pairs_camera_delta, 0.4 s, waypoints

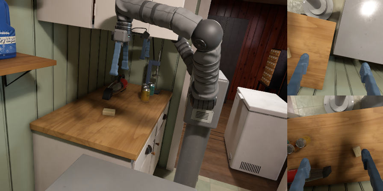R 8 -259 1346, -14 94 32, -23 28 -93, 124. L -101 -110 859, -14 94 32, -23 28 -93, 124. Camera 579, 14 -94 -32

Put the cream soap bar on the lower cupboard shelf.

R: position x=-11 y=+10 z=-8 rotation rx=-1.2 ry=+4.8 rz=+1.1 grip=-33
